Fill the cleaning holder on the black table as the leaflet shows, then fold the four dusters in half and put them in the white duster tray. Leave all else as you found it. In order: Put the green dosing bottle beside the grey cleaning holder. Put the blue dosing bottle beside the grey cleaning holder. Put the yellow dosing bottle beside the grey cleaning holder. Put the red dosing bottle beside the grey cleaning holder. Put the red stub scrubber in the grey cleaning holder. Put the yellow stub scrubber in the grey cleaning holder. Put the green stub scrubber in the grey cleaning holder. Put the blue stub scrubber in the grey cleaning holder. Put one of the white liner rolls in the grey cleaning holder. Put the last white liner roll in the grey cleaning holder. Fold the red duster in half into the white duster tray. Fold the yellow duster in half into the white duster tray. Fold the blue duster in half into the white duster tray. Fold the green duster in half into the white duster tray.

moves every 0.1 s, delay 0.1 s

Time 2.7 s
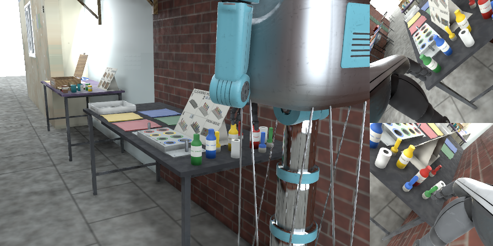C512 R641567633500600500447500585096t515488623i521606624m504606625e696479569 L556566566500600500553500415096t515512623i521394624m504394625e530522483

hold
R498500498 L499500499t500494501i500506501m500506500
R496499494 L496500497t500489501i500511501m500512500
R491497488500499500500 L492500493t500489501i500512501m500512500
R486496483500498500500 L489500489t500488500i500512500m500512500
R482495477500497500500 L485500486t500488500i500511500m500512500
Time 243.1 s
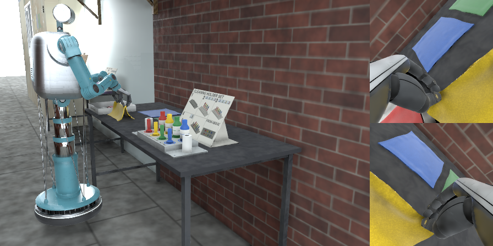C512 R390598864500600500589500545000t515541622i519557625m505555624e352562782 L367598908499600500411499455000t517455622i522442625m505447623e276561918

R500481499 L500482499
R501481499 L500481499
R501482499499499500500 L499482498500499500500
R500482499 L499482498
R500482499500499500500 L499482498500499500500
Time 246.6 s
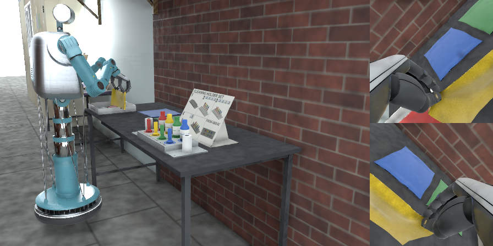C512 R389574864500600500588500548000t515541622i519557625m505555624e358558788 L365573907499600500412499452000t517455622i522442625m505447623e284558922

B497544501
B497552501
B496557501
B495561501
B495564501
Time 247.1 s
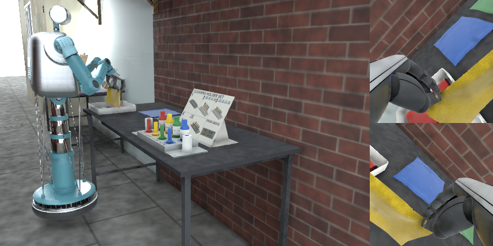C512 R375574886500600499588500548000t515541622i519557625m505555624e344558810 L350573930499600500413499451000t517455622i522442625m505447623e269558943

B495564502
B496562502
R501500500 B496559501
B496554501
L500500499 B497547501
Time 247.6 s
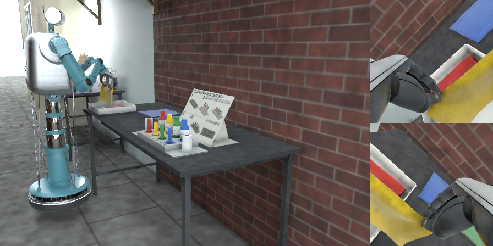C512 R355573916500600499587500549000t515541622i519557625m505555624e324558840 L330573960499600500413499451000t517455622i522442625m505447623e249558973

B497539501
B498529501
B499519500
B499508500
hold
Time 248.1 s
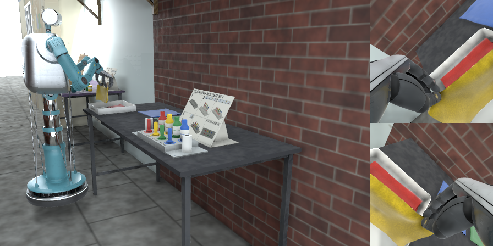C512 R343573933500600499587500549000t515541622i519557625m505555624e313558857 L318573976500600500413499451000t517455622i521442625m505447623e237558989

hold
hold
hold
hold
hold
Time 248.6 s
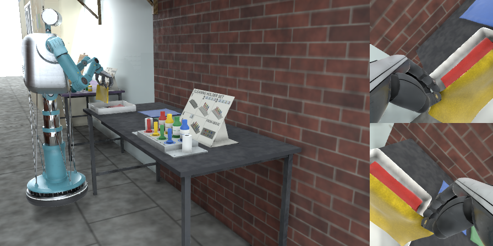C512 R343573933500600499587500549000t515541622i519557625m505555624e313558857 L319573976499600500413499451000t517455622i521442625m505447623e237558989

hold
hold
hold
hold
hold
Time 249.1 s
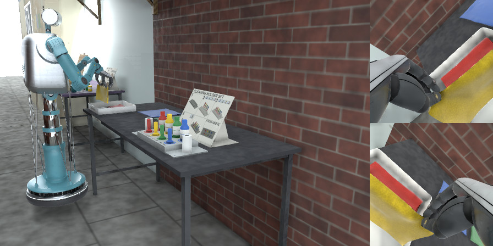C512 R343573933500600499587500549000t515541622i519557625m505555624e313558857 L318573976499600500413499451000t517455622i521442625m505447623e237558989

hold
hold
hold
hold
R500502500 L500502500
R501504501 L501504501
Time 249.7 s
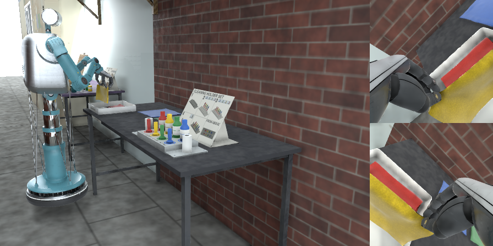C512 R343573933500600499587500549000t515541622i519557625m505555624e313558857 L319573976499600500413499451000t517455622i521442625m505447623e237558989

R501506501 L501506501
R501509501 L501508501
R502512501 L502512502
R503514502 L503514502
R504515503501499500500 L504515503
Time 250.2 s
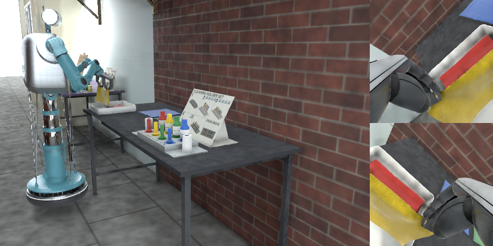C512 R344578934500600499587500549000t515541622i519557625m505555624e312559856 L319578977499600500413499451000t517455622i521442625m505447623e236559989

R504515503 L504516503500500499500
R505515503 L504515503
R505515503 L505515503
R506515504 L507515504
R507515504 L508514504
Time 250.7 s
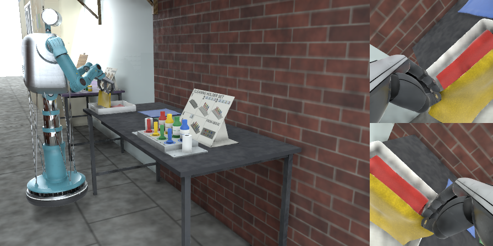C512 R347587936500600500587500550000t515541622i519557625m505555624e310560855 L322587979500600500413500451000t517455622i521442625m505447623e234560988

R508514504 L508513504
R509513505 L508513505
R509512506 L509513506
R509511506501500499500 L510512506501500499500
R510511505501500498500 L510511506501500498500
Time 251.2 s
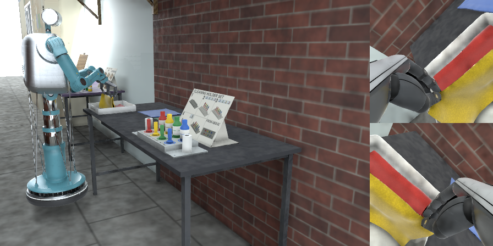C512 R351594939500600500587500550000t515541622i519557625m505555624e310560856 L327594981500600500413500451000t517455622i521442625m505447623e235559987

R511511505501500498500 L510511505
R511511506 L510511506501500499500
R510511506501500499500 L510511506501500498500
R510511506501500498500 L510511506
R510510506 L511511506501499499500
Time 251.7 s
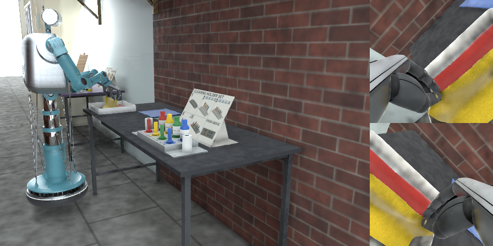C512 R357600942503600502587497550000t515541622i519557625m505555624e311559859 L332600985503600502413503451000t517455622i521442625m505447623e238559987

R511510506501500499500 L511510506501500499500
R512510506501500499500 L511510506501500498500
R511510506501500498500 L511510507501500498500
R511510506501500498500 L511510507501500498500t501482492
R511509506501500498500 L512509506501500498500
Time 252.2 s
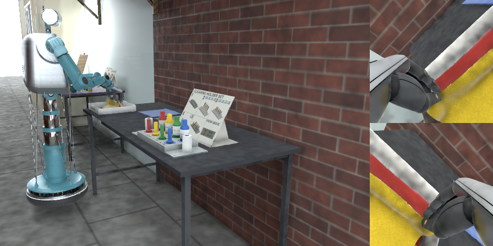C512 R363606945505600503587494550000t515541622i519557625m505555624e312558863 L339606988505600503413506451000t517455622i521442625m505447623e242558985

R512509507501500498500 L512509506501500498500
R512509507501500498500 L512509507501500498500
R512508507501500498500 L512508507501500498500t501481491
R512508506502500498500 L512508507501500498500
R512508506502500498500 L512508507501500498500m500504498
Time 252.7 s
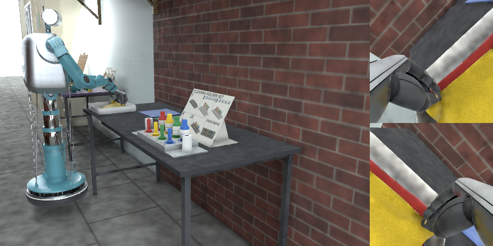C512 R370611949509600505586490549000t515541622i519557625m505555624e314557868 L345611992508600505413510451000t517455622i522441626m505447623e247556984

R512507507501500498500 L512508507501500498500
R512507507 L512507507501500498500
R513506507501500499500 L512506507
R512506507 L512505507
R511504506500500499500 L511504506500500499500
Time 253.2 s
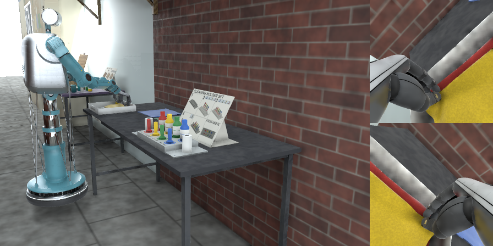C512 R377614953511599507586487549000t515541622i519557625m505555624e316554874 L352615996511599506414513451000t517455622i521441626m504447623e254553982

R508503505500500499500 L508503505
R506502503 L506502503501500499500
R504502502 L504501502
L502501501
hold
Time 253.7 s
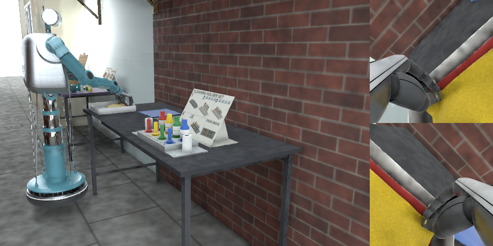C512 R380616955512599507586487549000t515541622i519557625m505555624e317551879 L356616998512599507414514451000t517455622i521441626m504447623e259550981

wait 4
Rt502517493i501485494m500496498 Lt501485493i499516494m500503499
Rt501505498i501495498m500502500 Lt499498498i499506497m500496501
Rt500491501i501506500m499509501 Lt498513501i499495499m500489502
Rt499486502i500511500m499511501 Lt498518502i499491500m500487502
Rt499484502i500512500m499510501 Lt498519502i500490500m500489501
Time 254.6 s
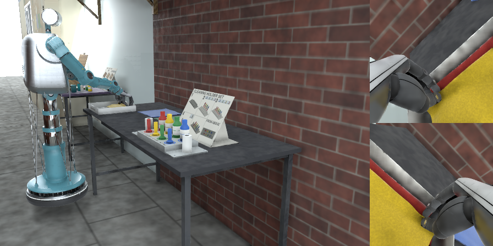C512 R380616955512599507586486549003t516540622i521557625m505559624e317551879 L356616998512599507414514451000t517458622i521441625m504443624e259550981

Rt499491501i500507500m500505500 Lt499511502i500494501m500495501
Ri500502500m500501500 Lt500504500m500498500
hold
Lt500499500i500501500
Rt500501500
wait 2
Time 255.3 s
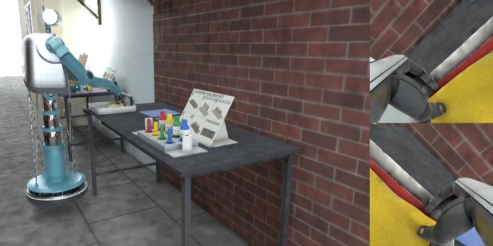C512 R380616955512599507586486549027t515526624i521568625m504567625e317551879 L356616998512599507414514451027t515474624i521433626m504432625e259550981

R500497500 L500497500
R500494500 L500494500
R500490500 L500490500
R500485500e504500493 L500485500e496499508
R499480500e505500490 L499480500
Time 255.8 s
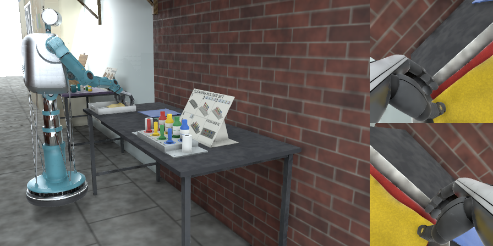C512 R380613955512599507586486549026t515527624i521568625m504567625e317551878 L356613998512599507414514451026t515474624i521433626m504432625e258551982

R498477499e504501490 L498477499
R494476497e502502489 L495476498499500501500
R491476495 L491476495
R488478493499500501500 L487478493499500502500
R485481491499501503500 L485480491499500503500
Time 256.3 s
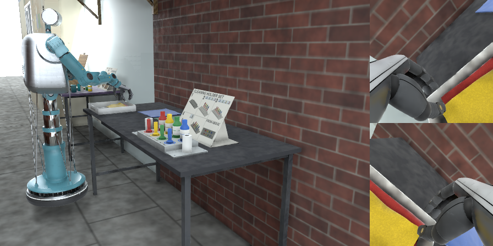C512 R377600953512599507586486549026t515527624i521568625m504567625e319552872 L353600996511599506414513451026t515474624i521433626m504432625e254551987

R483482491499500503500 L484482491499500503500
R483483490498500502500t500496500i500503500m500504500 L483482490498500502500t500503500i500497500m500497500
R483482490498500502500 L482483490498500502500i500496500
R482483490498500503500 L482483490499500503500t500503500i500497500
R481485490499500503500 L482485490499500503500
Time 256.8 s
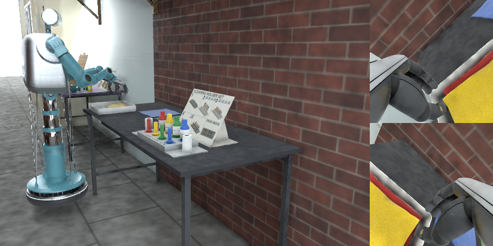C512 R368590948508600504587491549032t515524624i521570625m504570625e318554866 L343590991507600504413508451031t515476624i521430626m504430625e247554989

R480486489499500503500 L481486489499500503500
R479489488498500502500 L479488488499500502500
R479491488498500502500e497503490 L478491488499500502500
R477494488e496504489 L478494488499500502500
R477495488499500502500 L478495487499500502500
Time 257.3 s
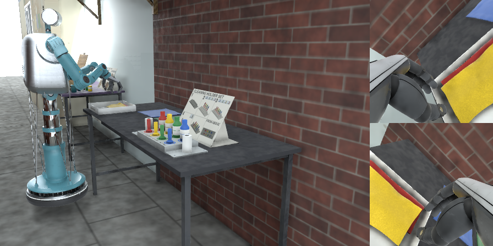C512 R356584941504600502587496549033t515523624i521571625m504571625e316557860 L332583984504600502413504451033t515477624i521429626m504429625e241556990

R478496487 L478496487499500502500e488503501
R479496488499500502500 L479496488499500502500e489502502
R482497490 L482497490499500502500
R486498492499500501500 L486498492
R490499495499500501500 L490498495499500501500
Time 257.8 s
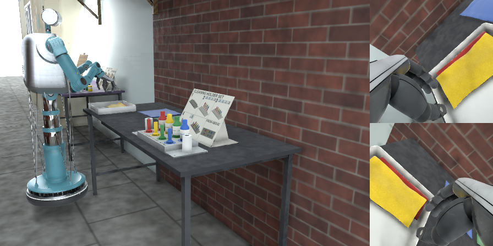C512 R345581935501600501587498549033t515523624i521571625m504571625e312559855 L321581978501600500413501451033t515477624i521429626m504429625e235558990

R494499497 L493499496
R497499498
R499500499
hold
hold
R504498503 L504498503
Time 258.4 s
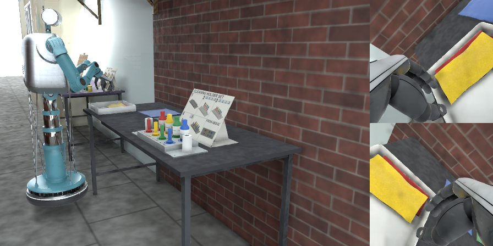C512 R343581934501600500587499549033t515523624i521571625m504571625e311560854 L318581976500600500413500451033t515477624i521429626m504429625e233559989

R508497505 L508497505
R514496509 L514496509
R520494512 L520494512
R526491516 L526492515500499500500
R531490518 L529491518
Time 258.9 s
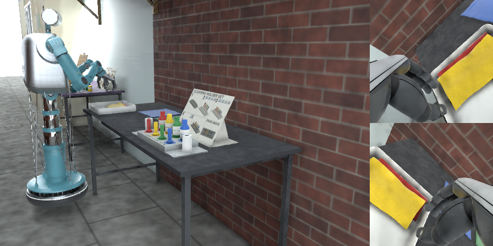C512 R348579937500600500587500549033t515523624i521571625m504571625e314558858 L324579980500600500413500451033t515477624i521429626m504429625e238557990

R532490519500500500500 L531490520
R531490519e519483520 L531490519
R532490519e525478516 L531490519e525481508
R532490519500499500500e523477516 L531490519e525477513
R532490519e517478519 L531489520e524476510
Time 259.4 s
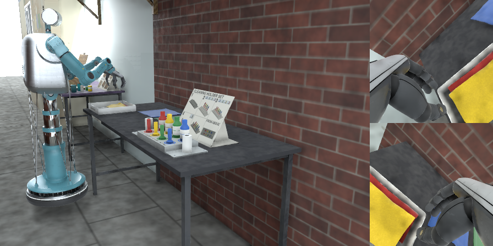C512 R365574948500600500587500550033t515523624i521571625m504571625e324549869 L341574990500600499413499450033t515477624i521429626m504429625e252549993

R532490519 L531489520e524478503
R532489519 L530490519e525479499
R531490518 L530491518501499500500e525478497
R527491516 L527491516
R522493514 L522492513
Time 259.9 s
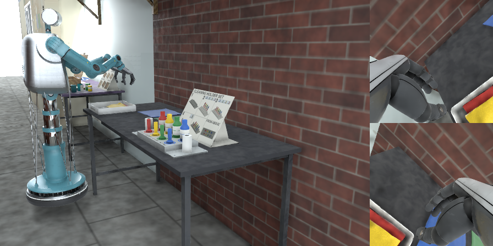C512 R383569958499600499586501550033t515523624i521571625m504571625e332536881 L357569999499600500414499449033t515477624i521429626m504429625e266537994

R516495510 L516495509
R510496506 L510497507
R505498503 L505498503
hold
hold
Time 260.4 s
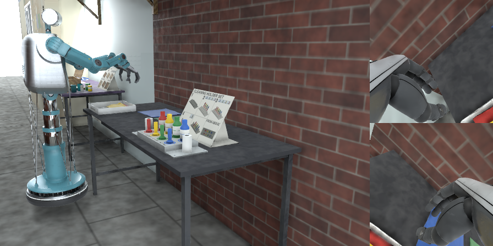C512 R390566963500600500586501550033t515523624i521571625m504571625e333529888 L365566999499600500414499449033t515477624i521429626m504429625e272529993

hold
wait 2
B500497500
B502490500
R501500499 B504480501
B505470501
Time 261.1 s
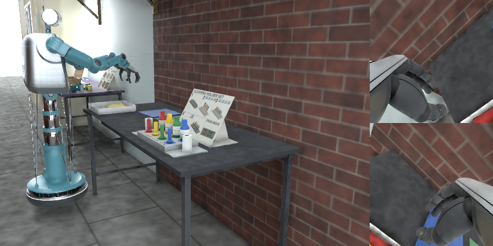C512 R391566962500600500586500550033t515523624i521571625m504571625e335529887 L366566999500600500414500449033t515477624i521429626m504429625e274529991

B507461501
B508453501
L501500500 B509446501
B511441501
B512438502
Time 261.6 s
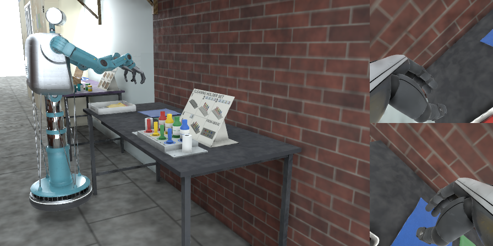C512 R406566944500600500586500551033t515523624i521571625m504571625e350529869 L381566987500600500414500449033t515477624i521429626m504429625e288529974

B511437502
B511437502
B511438501
B510441501
B509446501
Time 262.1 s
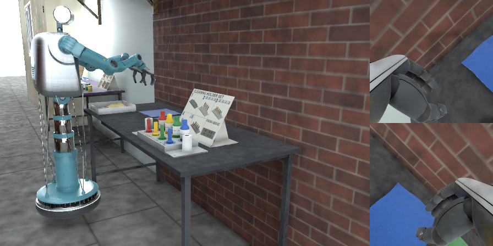C512 R430566918500600500586500551033t515523624i521571625m504571625e373529842 L404566961499600500415500448033t515477624i521429626m504429625e311529946

B509453502
B507461501
B505470501
B504479501
B502489500
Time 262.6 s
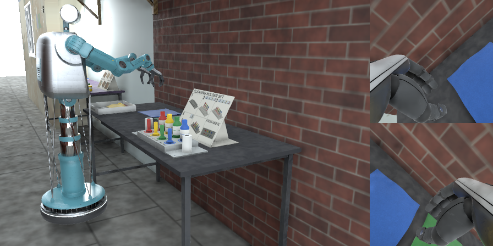C512 R446566899500600500586500552033t515523624i521571625m504571625e390529824 L420566942499600501415500448033t515477624i521429626m504429625e327529927

hold
hold
hold
hold
hold
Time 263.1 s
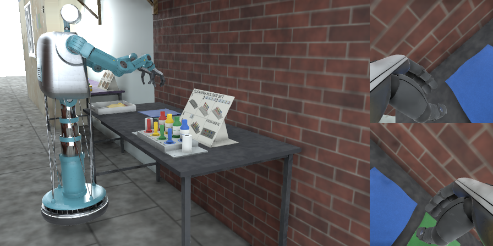C512 R447566898500600500586500552033t515523624i521571625m504571625e391529822 L421566940499600500415500448033t515477624i521429626m504429625e329529926

hold
hold
hold
R500503500 L500503500
R500509500e498512502 L500509500e501512497
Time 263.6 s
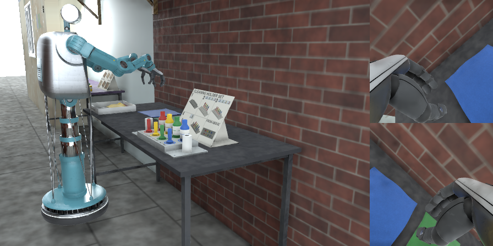C512 R448566897500600500586500552033t515523624i521571625m504571625e392529822 L422566940499600500415500448033t515477624i521429626m504429625e329529925

R500515500e498521503 L500515500e502521496
R500521500e499526503 L500521500e502526497
R501524500e499526502 L501524500e501526498
R500525500e498527502 L500526500e501526498
R500522501500500500500e499525502 L500522500e501525499
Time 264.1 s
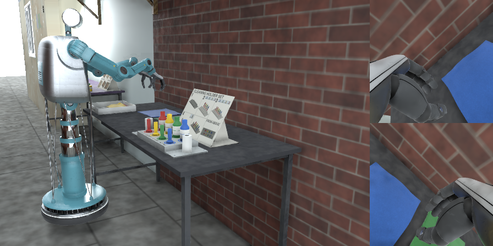C512 R448575897500600500586500551033t515523624i521571625m504571625e391540823 L422575940499600500415499448033t515477624i521429626m504429625e329540924

R500521501e501524502 L500520500e502524500
R500521500e501525501 L500521500e502525500
R500519500e501525501 L500520500e502525500
R500520500e501525501 L500520500e502525500
R500521500e501525501 L500521500e502525500
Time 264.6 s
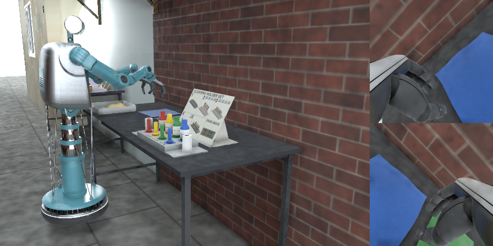C512 R448587897500600500586500552033t515523624i521571625m504571625e391553823 L422587940499600500415500448033t515477624i521429626m504429625e330554924

R500521500e501525501 L500520500e502524500
R500518500e502524501 L500518500500500501500e503523501
R500519500e502525502 L500519499e503524501
R500520500e501526502 L501520500e502526501
R500521500e501526502 L500521500e501527500
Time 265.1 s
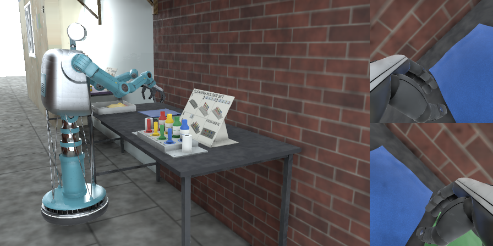C512 R448598897500600500586500551033t515523624i521571625m504571625e391567824 L422598940499600500415499448033t515477624i521429626m504429625e331567924

R500521500e501526502 L500521500e501527500
R500520500e501526502 L500520500e502527500
R500519500e501526502 L500520500e502527500
R500519500e501526502 L500519500e502527500
R500516500e501526503 L500515500e503526500
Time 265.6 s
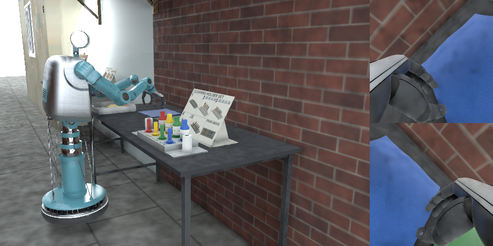C512 R448609897500600500586500552033t515523624i521571625m504571625e392582825 L422609940499600500415499448033t515477624i521429626m504429625e332582924

R500510500e501521504 L500510500500500499500e503522499
Re499511503 Le502512498
R499499500 L499500500
hold
hold
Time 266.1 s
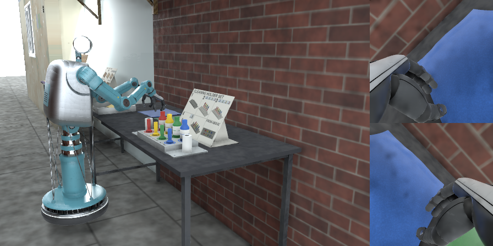C512 R448613897500600500586500552033t515523624i521571625m504571625e392590826 L422613940500600500415500448033t515477624i521429626m504429625e333591924

hold
R503502501 L503501501
R505502503e506495499 L505501503e503494505
R509502505e510491499 L509502505e504490510
R513502507e510489502 L512504507e506487511
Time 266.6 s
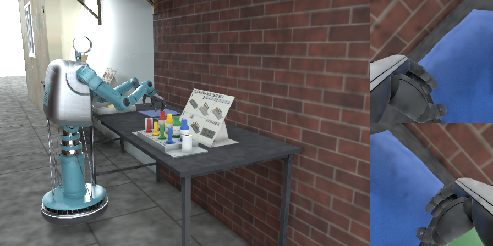C512 R448614898500600500586501551033t515523624i521571625m504571625e393589826 L423613941500600500415500448033t515477624i521429626m504429625e334589924

R516503509 L516503509e510483509
R519504510 L519503510e513482504
R519505511 L520505510
R518506511501499499500 L519507509
R514508508e507484506 L514509508
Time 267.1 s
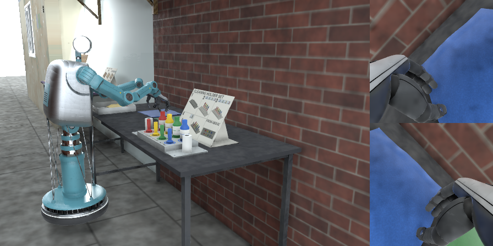C512 R457616903499600499586501551033t515523624i521571625m504571625e397581831 L432616945499600500415499448033t515477624i521429626m504429625e340580927

R509511505e507487501 L509511505
R505510501e506494500 L504510503
R502508500e503498499 L501508501
R501504500e501500499
L500501499
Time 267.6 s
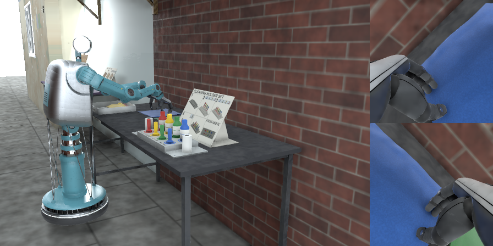C512 R462620905500600500585500552033t515523624i521571625m504571625e400575832 L436620948499600500415500448033t515477624i521429626m504429625e343576926

hold
hold
hold
R500502500 L500502500
R500504500 L500503500
R500504500 L500504500
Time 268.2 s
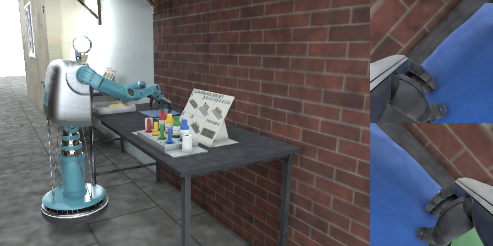C512 R462621905500600500585500552033t515523624i521571625m504571625e400575832 L436621948500600500415500448033t515477624i521429626m504429625e343576925

R500504500 L500504500
R500504500 L500504500
R500505500 L500504500
L500505500
R499505500 L500505500
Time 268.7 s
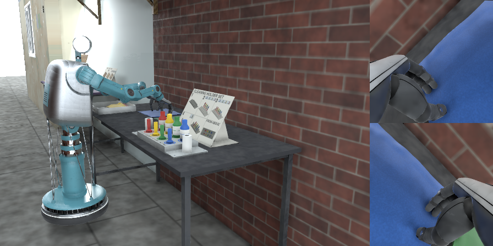C512 R462622905501600501585499552033t515522624i521570625m504571625e400576832 L436622948500600500415500448033t515477624i521429626m504429625e343576925

Rt501500501m501500501 L500505500
Ri501501501 Li500499500m500499501
Lt501500500
R500506500
Rt501500500 L500506500
Rm500501500
Li501499500m500498500
hold
Rt501503500i500498500m500498501 Lt501497500i500502500m500502500
Rt501506499i500496499m500499500 L500505500t501494499i500503500m500501500
Rt501515497i499490498m500496499 Lt502484497i500509498m500505499
R499505500t502524493i499485496m500493497 Lt503475493i499516496m500508498
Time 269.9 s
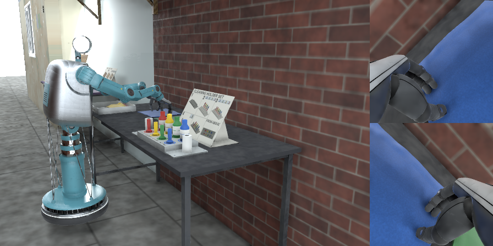C512 R462622905501600501585499552032t515523625i521570626m504570626e400576832 L436622948500600501415500448032t515477624i521430625m504430625e343576925

Rt503525493i499486496m500492498 Lt503475492i499516495m500509497
Rt502520493i500489496m500492498 L499505500t502483494i499513497m500509498
R500504499m500493499 Li500509498m500507499
Rt501511496i500492498 L498504500
R499504499t500508498i500493499 L498505500t500494498i500507498
